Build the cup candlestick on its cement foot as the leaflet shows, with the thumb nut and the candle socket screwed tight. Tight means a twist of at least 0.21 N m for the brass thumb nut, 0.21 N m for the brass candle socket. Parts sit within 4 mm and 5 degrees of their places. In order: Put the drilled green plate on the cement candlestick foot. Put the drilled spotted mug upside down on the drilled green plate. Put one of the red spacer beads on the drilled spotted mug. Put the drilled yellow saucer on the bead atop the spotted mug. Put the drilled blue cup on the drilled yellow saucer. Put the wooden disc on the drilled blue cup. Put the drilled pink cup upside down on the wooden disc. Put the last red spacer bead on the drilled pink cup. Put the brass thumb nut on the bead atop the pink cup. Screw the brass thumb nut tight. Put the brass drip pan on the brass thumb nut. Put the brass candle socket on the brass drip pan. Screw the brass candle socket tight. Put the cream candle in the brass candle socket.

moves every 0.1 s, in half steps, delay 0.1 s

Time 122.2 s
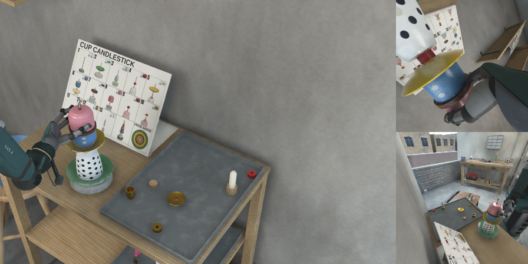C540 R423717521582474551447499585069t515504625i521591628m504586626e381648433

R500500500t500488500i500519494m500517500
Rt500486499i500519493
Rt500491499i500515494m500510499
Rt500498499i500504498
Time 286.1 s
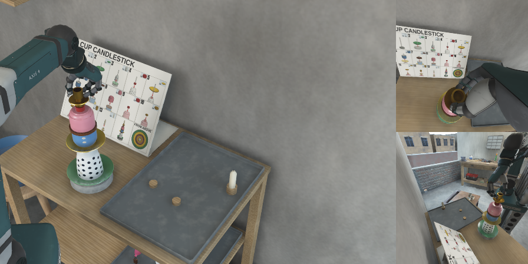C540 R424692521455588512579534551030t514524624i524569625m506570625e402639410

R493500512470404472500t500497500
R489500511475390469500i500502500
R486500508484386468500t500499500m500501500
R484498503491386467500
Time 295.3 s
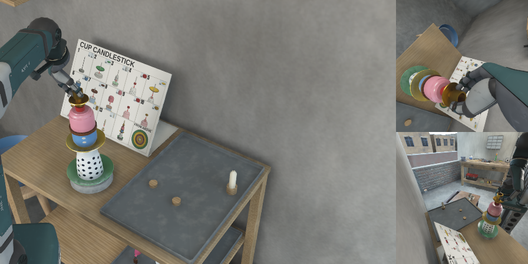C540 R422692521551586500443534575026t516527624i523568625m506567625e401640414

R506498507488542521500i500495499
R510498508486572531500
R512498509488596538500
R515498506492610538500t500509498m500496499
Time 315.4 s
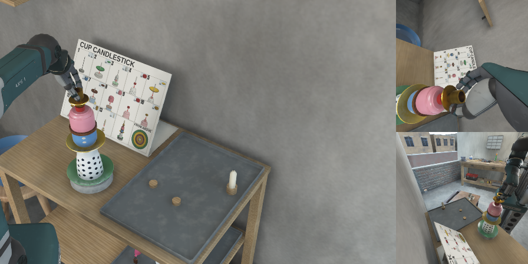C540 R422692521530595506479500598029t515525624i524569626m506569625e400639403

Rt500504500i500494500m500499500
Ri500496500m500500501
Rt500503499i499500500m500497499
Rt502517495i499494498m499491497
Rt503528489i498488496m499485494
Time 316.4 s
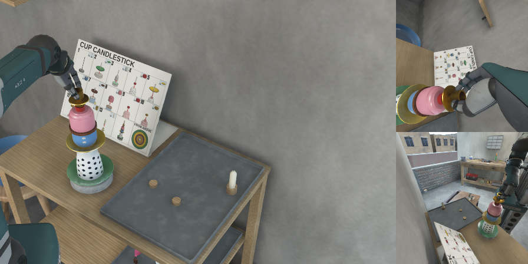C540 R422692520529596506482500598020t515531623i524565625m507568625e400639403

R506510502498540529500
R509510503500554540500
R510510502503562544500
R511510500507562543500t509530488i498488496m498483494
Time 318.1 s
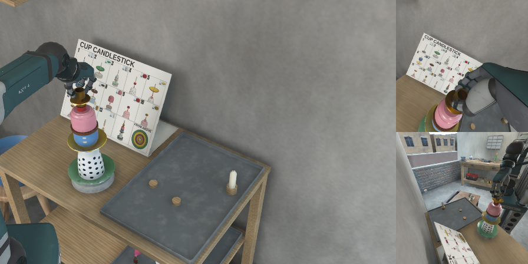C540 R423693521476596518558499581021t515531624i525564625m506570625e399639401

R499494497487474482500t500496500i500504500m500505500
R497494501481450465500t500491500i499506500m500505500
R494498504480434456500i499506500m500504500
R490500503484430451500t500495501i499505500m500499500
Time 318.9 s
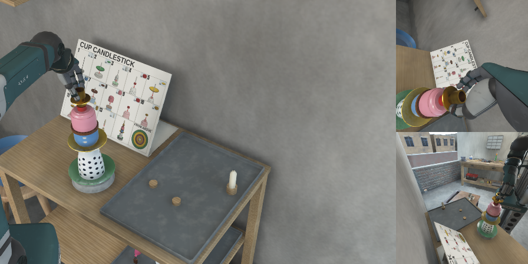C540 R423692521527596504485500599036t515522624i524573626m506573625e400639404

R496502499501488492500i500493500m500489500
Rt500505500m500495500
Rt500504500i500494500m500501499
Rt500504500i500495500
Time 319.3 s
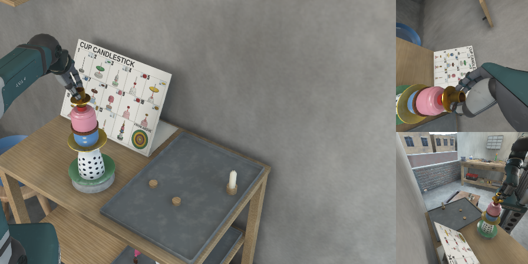C540 R423692521530595506480500598026t515527624i524566626m506569626e400639403

Rt500504500i500498500
Rt501506499i499496499m500494499
Rt502517494i498490496m500488496
Rt503528488i498483494m499483494
Rt503530487i498483494m499483494
Rt503530487m499483493
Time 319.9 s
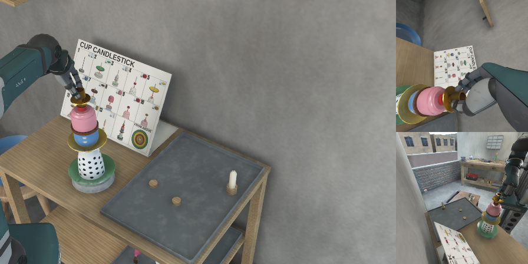C540 R423692521530595506480500598019t516532624i524562625m506568625e400639403

R500504500500502500500i497484494m500482493
R502508501499504504500
R502510501498512510500t502528488m500483493
R504510501497524518500t502527489i497485495m499483494
R506510502498536527500t502526489i497486495m499484494
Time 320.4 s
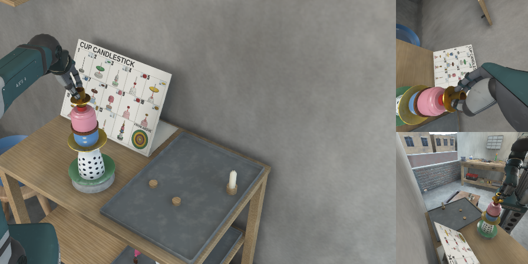C540 R423692521527596505484500599018t516531624i524562625m507568625e400639404

R507510503498546533500t503525490i497487496
R510510502501552537500i498489496m499485495
R511510500505554538500t506525491
R511508498509554538500t508524491i498491497
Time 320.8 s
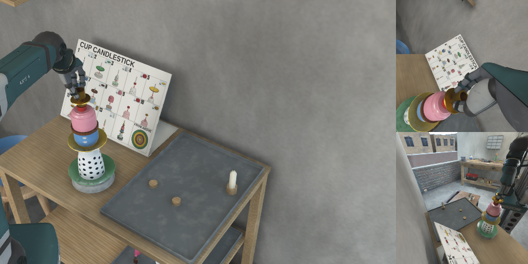C540 R422693521502600500519499598018t510531623i524559625m507568625e400639406

R510508495511552534500i498492497
R508508495509538527500t511523492
R508506495507524515500m499481493
R506506496504514508500t505522492i499493498
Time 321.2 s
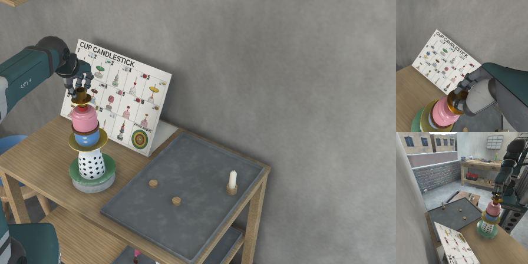C540 R422693522484598509547499589014t514534623i523557624m507570625e400639404

R503504497500506504500t499516493i500497499m499482493
Rt497512495i499495498m500490497
R501502496t497507498i499496499m500495500
Rt497504499i499497500m500496500
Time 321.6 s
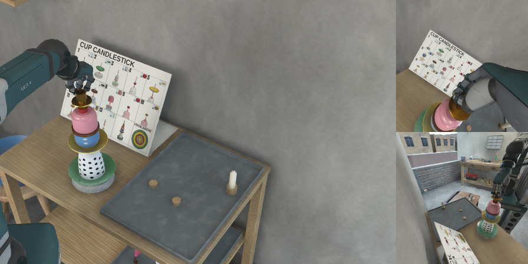C540 R423693522481597512551500586000t520544620i523554623m506560623e400639403

Rt496497501i500503501m500501500
Rt496484503i501514502m500510501
Rt496475503i502521501m500515501
Rt496474503i501519501m500516502
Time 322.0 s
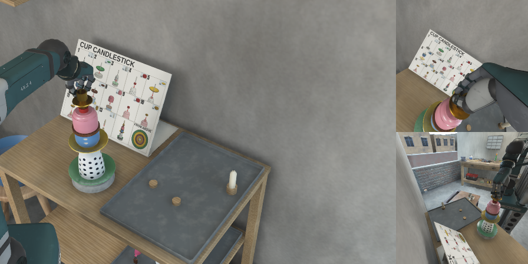C540 R423694521481597512552500586014t518536623i523563625m507566624e400639403

Rt497480500m500510500
Rt499493500m500504500
Rt499500500i500501500m499500500
Rt500503500m500498500
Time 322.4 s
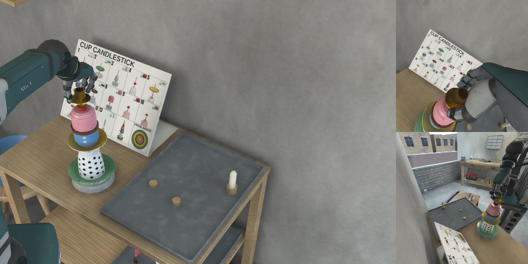C540 R423694521480597511552500586048t515515624i524577625m506578625e400639403

R500500500
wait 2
R500488500
R500478500
R500482500
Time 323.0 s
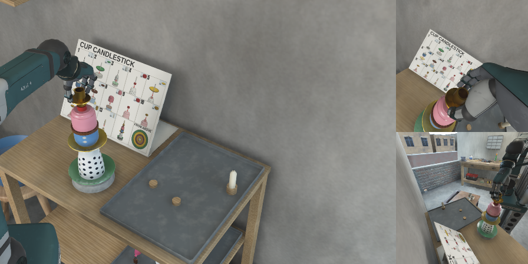C540 R423693521480597511552500586046t515516624i524577625m507577625e400639403

hold
hold
hold
R500500500500494496500
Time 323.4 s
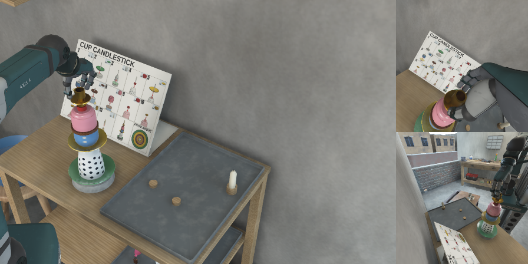C540 R423691521480597512552500586046t515516624i524577625m507577625e400639403

R500500500497486490500
R497500501497482486500
R497502501499482487500
R497502501499482487500
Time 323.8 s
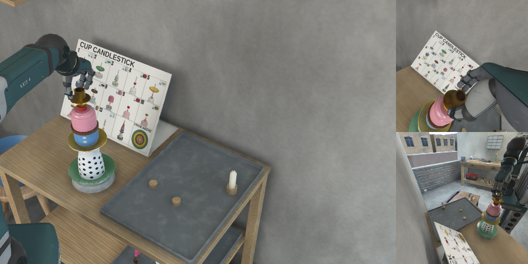C540 R423691521487599508543498590046t515516624i524577625m507577625e400639403

R500500500497482486500
R500500500497482486500
R497500501497482486500
R497500501497482486500
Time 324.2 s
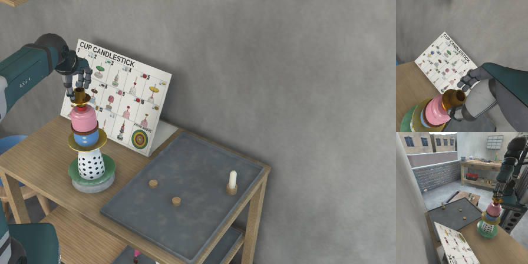C540 R423691521496600506530496595046t515516624i524577625m507577625e400639404

R498502499497482486500
R498502499499482487500
R498500499499482487500
R498500499497482486500
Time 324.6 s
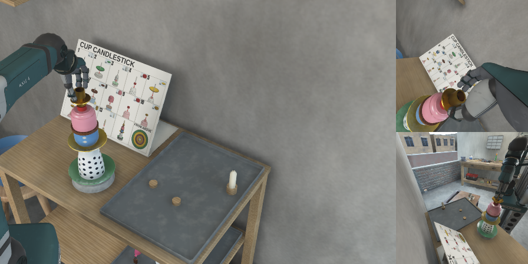C540 R423691521505600504516495599046t515516624i524577625m507577625e400639404

R497502501497482486500
R497502501497482486500
R498502499499482487500
R498500499499482487500
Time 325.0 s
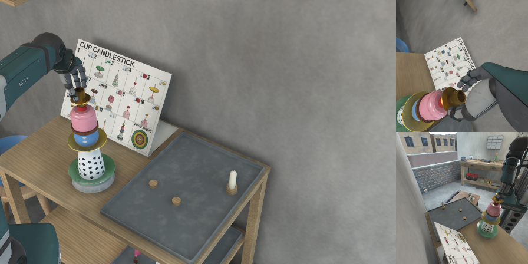C540 R423692521515599503502496600046t515516624i524577625m507577625e400639404

R498500499497482486500t500504500i500495500m500495500
R498502499497482486500
R498502499499482487500t500504500
R498500499498484489500t500503500
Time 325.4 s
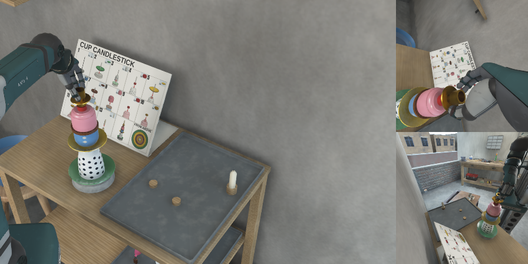C540 R424692521525597505488498599039t515519624i524573625m507573625e400639404

R498500499497486490500t501511498i499495499m500495498
R500502500498492493500t500509500i500489500m500490500
Rt500505500i500495500m500495500
Rt500508498i500496499m500496499
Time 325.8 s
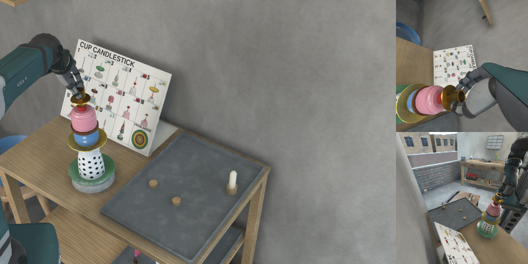C540 R424692521530595506480500598025t516527624i524567626m507567625e400639404

Rt502520493i498492497m499491496
Rt503528489i498487495m499487494
Rt503526490
R500504500t503528489i498484495m499484494
R500508500500504504500
R502510501498514510500t504528489i498485496
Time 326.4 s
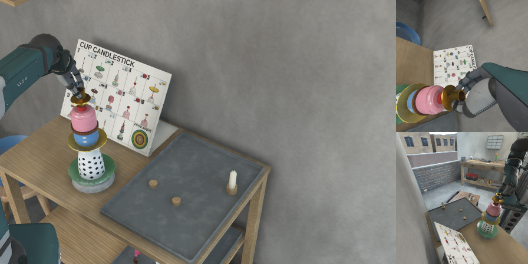C540 R424692521530595506480500598021t515530623i523566624m506566624e400639404

R504510501497522518500
R506510502497532525500
R507510503498538527500
R508510501500540530500
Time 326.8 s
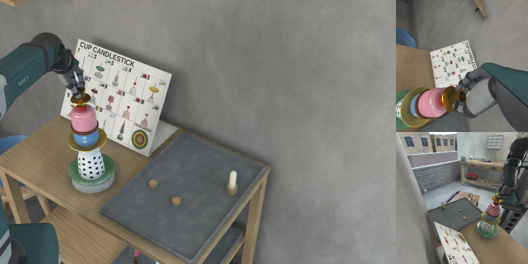C540 R423692521520598502495499600020t512530623i524564625m505566624e400639405

R508510501500540528500t508529488i498488496
R509510499502526518500
hold
hold
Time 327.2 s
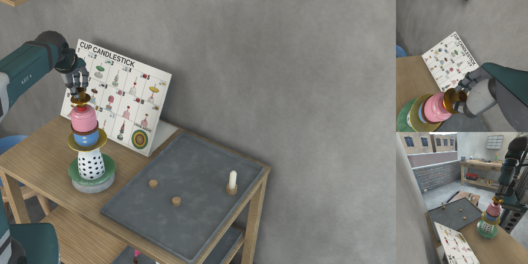C540 R423692522503600500519499598020t511530623i524562624m505567624e401639406

Rt510529488m500484494
R507508498499504504500
R507510498500516511500
R507510498503528520500
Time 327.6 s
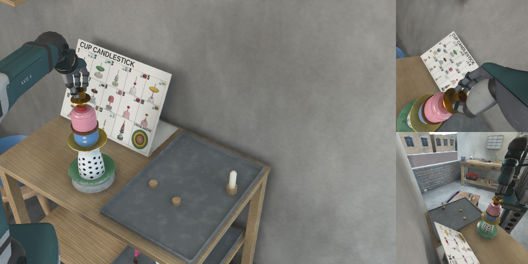C540 R423692522501600501521499598020t512530623i524563624m506567624e401639406

R508510496505532521500
R507508498506528519500
R505508498502518511500t512529488
hold
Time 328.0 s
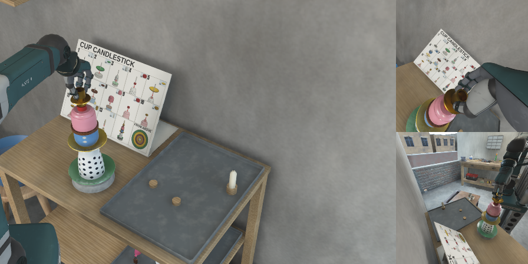C540 R423693522488599506540499592019t510530623i524562624m506567624e400639405

R504508500499504502500
hold
R505508498499504502500t514529488
R505508498502510507500
R505508498505516510500
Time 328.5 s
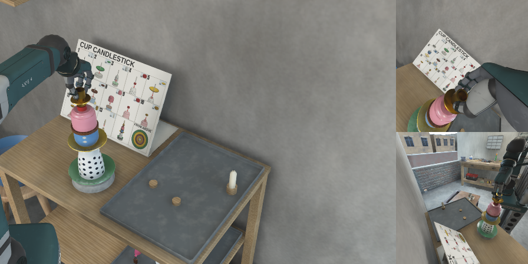C540 R423693522487599506541500591019t511530623i524563624m506567624e400639405

R507508498504518512500
R507508498503516510500
R505508498502510507500t515529487i497488495m499483493
R505508498
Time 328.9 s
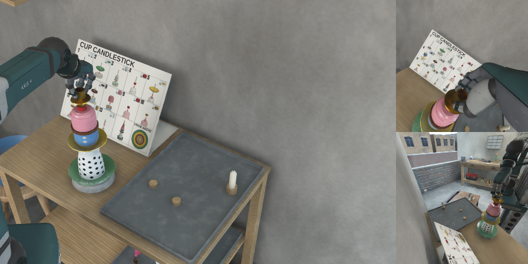C540 R423693522482598511550500587020t511530623i524563625m506567624e400639404

Rt506527488i497489496
Rt493521492i499491498m500485496
Rt491510497i500494499
Rt491508498i500491498m500492499
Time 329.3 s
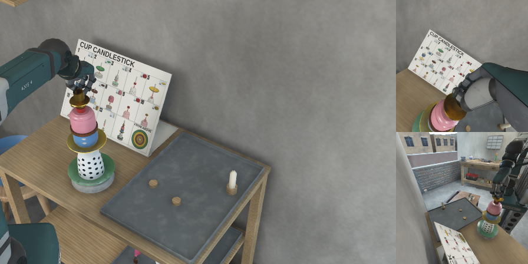C540 R424693522481597512551500586000t528551616i521556622m505556620e400639403

Rt494506498i499492497m500493498
Rt493501501i500496499m500496500
R499504497t492487505i501505501m501505502
R499502497t491478507i502510502m501510503
Rt487476507i501509502m501510503
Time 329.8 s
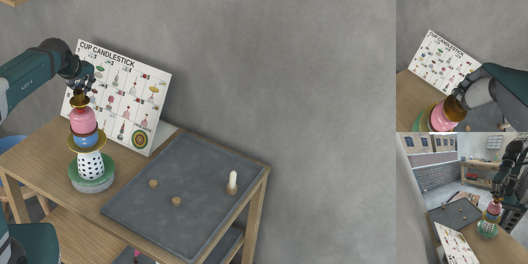C540 R424693522481597512552500586000t528549618i523557624m505557623e400639404

R500504496t488474505i501508501m501509501
Rt487478502
R499500497t491485500m500502500
R498498499t499500500
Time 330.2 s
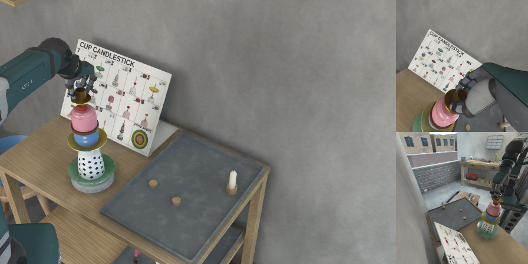C540 R424693522481597511552501586031t514522625i524568626m507569625e400639403

Rt503507500
Rt504506500i499501500m500501500
Rt503503500
R500498500t502499500i499503500m500504500
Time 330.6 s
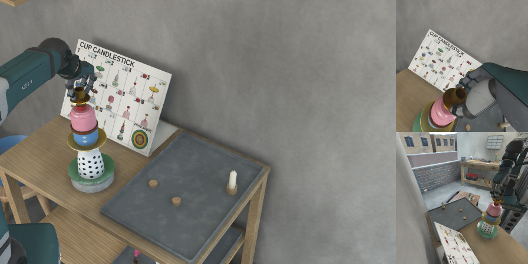C540 R424693522481597511552500586031t514523624i524569626m506569626e400639403

R500496500i500502500m500503500
Rt500496500i500504500m500504500
R501498498
R501498498t500495500i500505500m500504500
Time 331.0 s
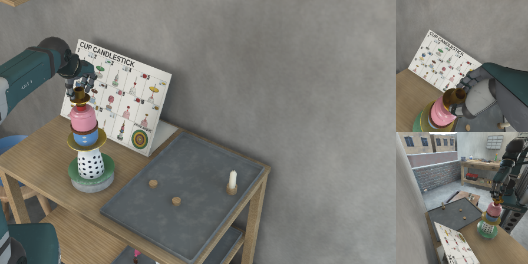C540 R424692522481597511552500586036t515521624i523572626m506573626e400639403

R500498500
R500498500
hold
hold
